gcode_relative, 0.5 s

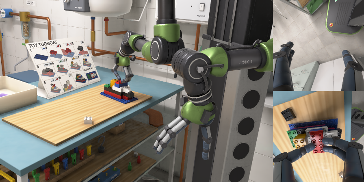R 138 -531 100, 0 0 -100, -50 87 0, 17, tips 0 -17 127, 12 17 129, -12 17 130. L 148 221 140, 28 0 -96, -96 0 -28, 126, tips 0 75 145, 12 -74 147, -12 -74 147. Base. Camera 469 819 529, -28 -90 -32, -96 28 5

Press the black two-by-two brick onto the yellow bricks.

T1 G91 G1 X-4.3 Y-27.2 Z14.0 A0.0 B0.0 C3.8 S19.8
T1 M100 (thumb) 0.0 -1.2 1.8
T1 M100 (index) 0.0 1.1 0.9
T1 M100 (middle) 0.0 1.2 1.0
T2 G91 G1 X0.0 Y0.3 Z-0.1
